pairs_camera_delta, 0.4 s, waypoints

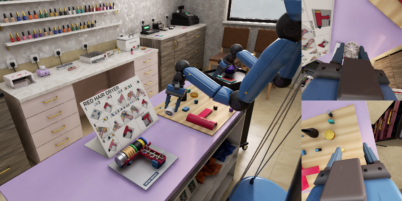R 468 -180 1557, -32 62 71, 70 -35 62, 68. L 110 41 1179, -23 94 25, 91 29 -28, 45. Base. Camera 730, -4 -89 -46

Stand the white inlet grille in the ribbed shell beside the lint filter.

R: position x=+0 y=+0 z=+0 rotation rx=-0.1 ry=+0.1 rz=+0.1 | L: position x=-112 y=+61 z=-103 rotation rx=-24.5 ry=+8.6 rz=+10.4 grip=-10 | base forward=+0 left=+0 turn_left=+0.0
